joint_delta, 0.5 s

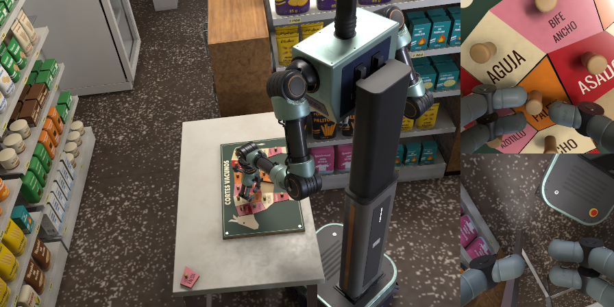R joints -35 3 122 5 -89 -119, 217 -236 898, -4 4 -100, -51 86 6, 18, tips 0 -18 129, 12 17 131, -12 17 130. L joints -30 13 110 9 -81 106, 239 301 852, -2 4 -100, 20 -98 -5, 16, tips 0 17 129, 12 -16 131, -12 -16 130. Torso joints 908. Base. Camera -803 1048 2375, 60 -39 -70, -64 -76 -12

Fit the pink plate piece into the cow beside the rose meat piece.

R500499500499500499501t500500500i500500499m500501500 L478644532624509561502t500501500i500499500m500499500
